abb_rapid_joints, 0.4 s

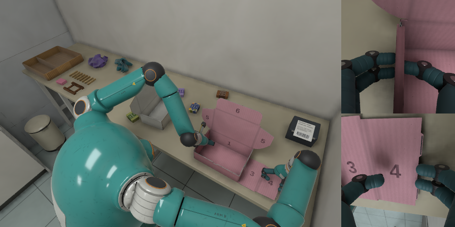R joints 66 72 -41 73 -88 92 -93, 527 -417 18, -6 19 -98, 27 -94 -20, 42, tips 0 -28 130, 12 32 133, -12 32 134. L joints 143 7 -122 101 -101 61 52, 472 -67 39, 63 17 -76, 26 -97 0, 4, tips 0 12 128, 12 -10 129, -12 -10 129. Torso joints 437. Base. Camera 19 -471 855, 38 59 -71, 78 -61 -10
T_ROB_R: MoveAbsJ [65.7,72.4,-41.0,73.4,-87.9,91.9,-92.6], vmax, fine, tool0;
T_ROB_R: g_MoveTo 42.2;
T_ROB_R: Set_thumb [0.0,-27.5,129.6];
T_ROB_R: Set_index [11.5,31.9,133.4];
T_ROB_R: Set_middle [-11.5,31.7,133.6];
T_ROB_L: MoveAbsJ [143.3,6.6,-122.0,100.9,-100.7,60.8,51.7], vmax, fine, tool0;
T_ROB_L: g_MoveTo 4.3;
T_ROB_L: Set_thumb [0.0,11.5,127.6];
T_ROB_L: Set_index [11.5,-9.9,129.1];
T_ROB_L: Set_middle [-11.5,-9.8,129.4];
Set_torso [437.0];
Set_base [0.0,0.0,0.0];

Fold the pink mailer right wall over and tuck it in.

T_ROB_R: MoveAbsJ [69.1,74.8,-41.9,84.7,-91.8,94.6,-81.9], vmax, fine, tool0;
T_ROB_R: g_MoveTo 26.5;
T_ROB_R: Set_thumb [0.0,-27.9,130.3];
T_ROB_R: Set_index [11.5,24.0,130.6];
T_ROB_R: Set_middle [-11.5,23.8,130.3];
T_ROB_L: MoveAbsJ [142.6,6.2,-122.4,100.7,-101.1,60.3,52.0], vmax, fine, tool0;
T_ROB_L: g_MoveTo 0.0;
T_ROB_L: Set_thumb [0.0,0.6,120.6];
T_ROB_L: Set_index [11.5,-0.3,124.6];
T_ROB_L: Set_middle [-11.5,-0.3,124.3];
Set_base [0.0,-0.1,0.0];
